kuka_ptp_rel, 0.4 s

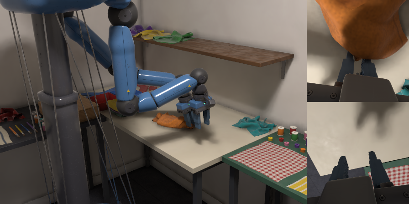R joints 33 -7 119 2 -107 -111, 354 -381 123, 9 -1 -100, 98 -18 9, 42. L joints -47 35 46 2 -69 126, 479 -215 38, 11 -16 -98, 98 -16 14, 18. Torso joints 722. Base. Camera -813 -1255 766, 66 67 -34, 70 -72 -5

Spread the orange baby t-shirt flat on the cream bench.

R: PTP_REL {A1 -0.03, A2 -0.04, A3 0.07, A4 -0.01, A5 -0.01, A6 0.03}
L: PTP_REL {A1 -0.12, A2 -1.90, A3 6.63, A4 0.34, A5 -4.50, A6 -1.73}
L: GRIP(43.0)
